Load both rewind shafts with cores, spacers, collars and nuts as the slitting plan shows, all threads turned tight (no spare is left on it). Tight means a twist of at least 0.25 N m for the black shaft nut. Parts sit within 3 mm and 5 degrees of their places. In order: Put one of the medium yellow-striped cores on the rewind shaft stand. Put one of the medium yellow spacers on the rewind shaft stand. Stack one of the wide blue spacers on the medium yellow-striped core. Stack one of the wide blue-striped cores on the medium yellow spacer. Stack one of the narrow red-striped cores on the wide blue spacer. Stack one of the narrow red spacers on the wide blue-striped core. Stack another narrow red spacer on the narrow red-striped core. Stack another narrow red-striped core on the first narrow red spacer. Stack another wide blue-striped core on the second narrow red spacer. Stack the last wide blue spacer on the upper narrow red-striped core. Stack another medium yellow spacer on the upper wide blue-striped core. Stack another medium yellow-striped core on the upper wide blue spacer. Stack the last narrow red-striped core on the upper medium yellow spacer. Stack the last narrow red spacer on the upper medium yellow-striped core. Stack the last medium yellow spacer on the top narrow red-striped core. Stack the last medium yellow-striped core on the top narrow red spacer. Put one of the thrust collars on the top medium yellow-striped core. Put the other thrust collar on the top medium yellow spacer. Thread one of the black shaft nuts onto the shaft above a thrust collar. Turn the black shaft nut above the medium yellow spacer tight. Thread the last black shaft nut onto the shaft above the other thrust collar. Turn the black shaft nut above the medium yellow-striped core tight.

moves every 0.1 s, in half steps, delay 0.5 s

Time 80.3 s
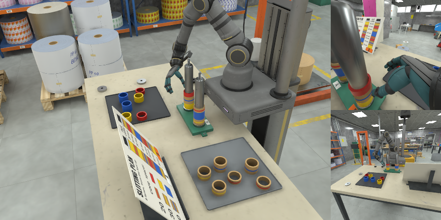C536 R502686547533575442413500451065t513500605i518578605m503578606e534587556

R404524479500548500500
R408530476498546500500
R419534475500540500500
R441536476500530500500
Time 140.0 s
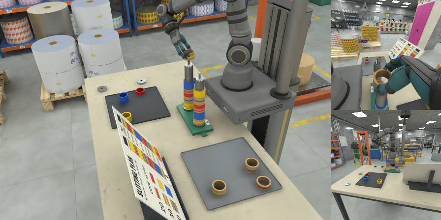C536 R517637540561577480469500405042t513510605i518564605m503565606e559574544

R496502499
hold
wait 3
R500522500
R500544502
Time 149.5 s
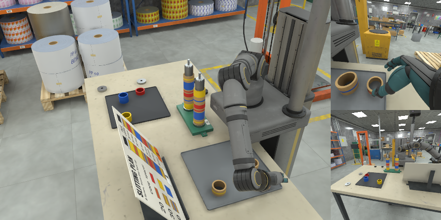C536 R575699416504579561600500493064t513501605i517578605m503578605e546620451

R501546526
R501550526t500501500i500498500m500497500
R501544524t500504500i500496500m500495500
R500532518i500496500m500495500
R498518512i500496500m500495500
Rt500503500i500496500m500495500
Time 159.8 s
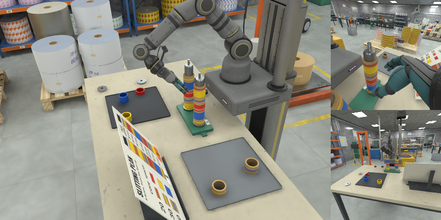C536 R505662513558579522535500406064t513501605i518577605m504578605e532588547

R430534600500548500500
R432536598500548500500
R437536596500550500500
R441536595500548502500
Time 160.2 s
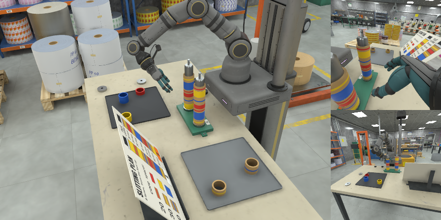C536 R492668527562579504506500400064t513501605i518577605m504578605e527592555

R443534595500548500500
R445534594500548500500
R445536594502550500500
R447536592502550502500
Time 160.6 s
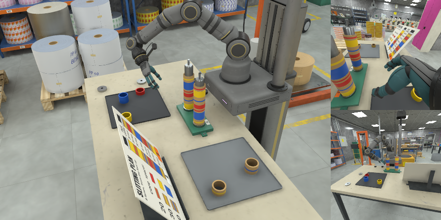C536 R480674544560579486477500403064t513501605i518577605m504578605e522598564

R449536594502548502500
R449536596500548500500
R449538596500548500500
R449540594500550500500
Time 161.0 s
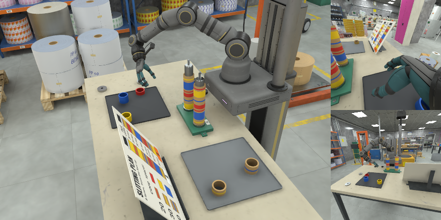C536 R470680560554578469450500413064t513501605i518577605m504578605e519606573

R452544588500548502500
R457548579500542502500
R471548555500532502500
R482542530500520500500
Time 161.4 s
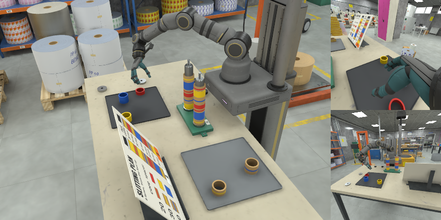C536 R461687576543579455428500431064t513501605i518577605m504578605e519614581

R493528509502510500500
hold
hold
hold
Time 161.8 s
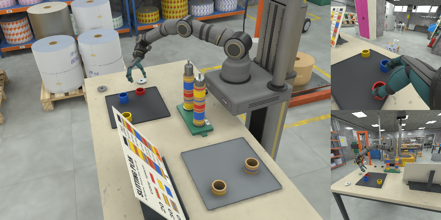C536 R453694591529578445412500453064t513501605i518577605m504578605e519626589

hold
hold
hold
R500500498
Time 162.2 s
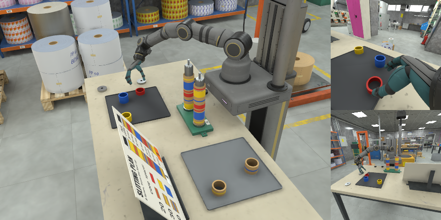C536 R451699593525579444409500459064t513501605i518577605m504578605e519631591

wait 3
R503516490
R507534481498502500500
R511548475e491508491
R511552475t500503500i500498500m500497500
R511546479t500505500i500495500m500495500
R506534483
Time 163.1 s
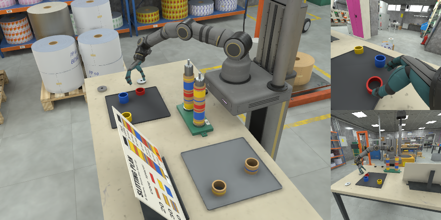C536 R451699593525579444409500459064t513501605i518577605m504578605e519630591

R503520490t500505500i500495500m500495500
Rt500505500i500495500m500495500
R500502498i500495500m500495500
Rt500504500i500495500m500495500
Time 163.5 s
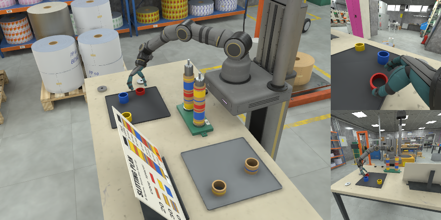C536 R453707589525578443409500459062t513502605i518577605m504577605e518631589

Rt500504500i500495500m500495500
Rt500499500i500495500m500499500
Rt500504500i500498500m500499500
Rt500513499i500494499m500497499
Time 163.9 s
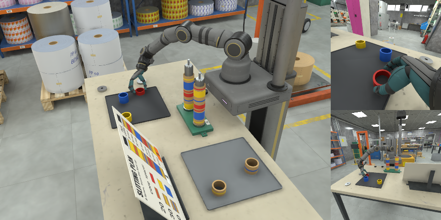C536 R454711587525578443409500459050t513508605i518570605m504570605e518633589

Rt501522497i500490498m500494498
Rt501522496i500488498m500493498
Rt502522496i499486498m500491498
R500496498
R502472498500498500500
R507444495
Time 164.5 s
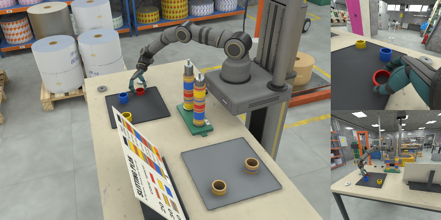C536 R453711587525578443409500459045t513509605i518566606m504567606e518632589

R520414485500492500500
R538396471500488500500
R554390459500482500500
R563392450500480500500
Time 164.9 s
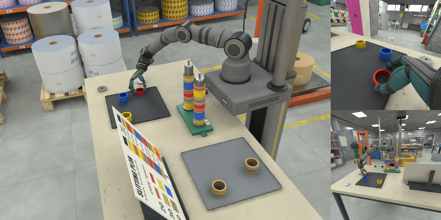C536 R454711587525578443409500459043t513511605i518566605m503567605e518632589

R570396447500478498500
R572398445500478498500
R574398445500478498500
R574400445498478498500
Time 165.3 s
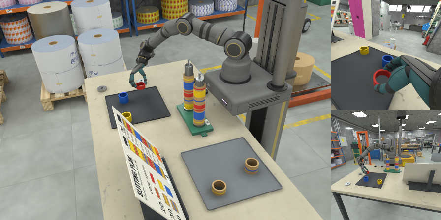C536 R456698585526579444410499456043t513511605i517566605m503567605e520620587

R574400445498480498500
R574400445498480498500
R576400446498480500500
R576402446500480500500
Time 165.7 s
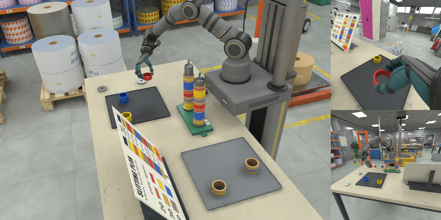C536 R468680576533579448416500446043t513511605i517566605m503567605e527601581

R580408444500482498500
R583414440498482498500t500521496
R588426433498482498500
R592438430498482498500
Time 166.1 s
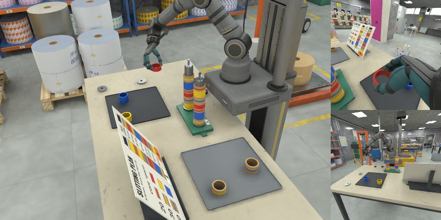C536 R481663567539579452422500437043t513511605i517566605m503567605e538586573

R592456428500482498500
R588474433500484498500
R568488447498486498500
R547498462
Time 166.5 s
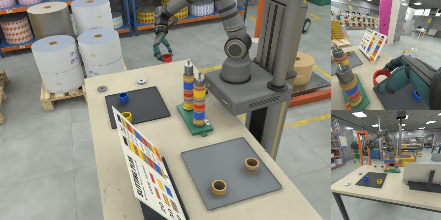C536 R495647558543579457429500429043t513511605i517566605m503567605e552577565

R523502479
R509502491500498500500
hold
hold
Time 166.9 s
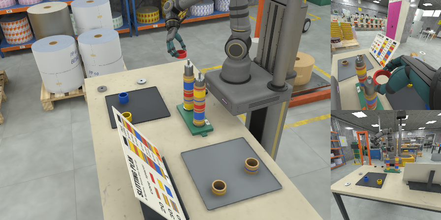C536 R510639546547579461437500422043t512511604i517566605m503567605e568573556

hold
hold
hold
R498500502
